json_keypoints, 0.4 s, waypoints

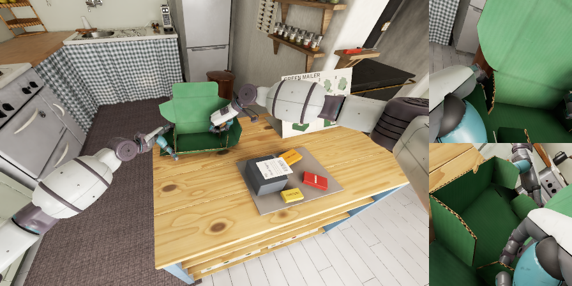R 819 -177 38, 31 1 -95, 4 100 2, 0, tips 23 45 132, 29 64 135, 9 56 79. L 788 26 28, -7 -83 -56, -100 7 2, 119, tips 17 44 131, 30 -160 130, 6 -150 143. Base. Head -13 45. Camera 221 -18 572, 69 -16 -71, -22 -97 0
{"right": {"points": [781.9, -177.7, 152.3, 818.4, -186.7, 37.9, 819.3, -166.8, 38.3], "thumb": [23.3, 45.3, 132.1], "index": [28.7, 63.9, 134.9], "middle": [9.2, 55.9, 79.0]}, "left": {"points": [796.4, 124.6, 95.7, 719.1, 30.1, 29.9, 857.8, 21.1, 26.8], "thumb": [16.6, 44.0, 130.9], "index": [29.7, -159.6, 130.2], "middle": [5.7, -150.3, 142.7]}, "base": [0.0, 0.0, 0.000], "head": [-0.225, 0.790]}

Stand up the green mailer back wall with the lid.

{"right": {"points": [780.4, -175.4, 148.2, 816.5, -184.4, 33.6, 817.2, -164.4, 34.0], "thumb": [27.2, 62.2, 123.2], "index": [31.8, 47.4, 123.8], "middle": [9.1, 56.0, 79.0]}, "left": {"points": [799.1, 121.1, 98.5, 721.7, 26.6, 32.9, 860.4, 18.5, 28.3], "thumb": [20.8, 41.1, 133.0], "index": [29.4, -156.7, 132.1], "middle": [5.9, -151.6, 138.7]}, "base": [0.1, 0.0, -0.001], "head": [-0.229, 0.790]}
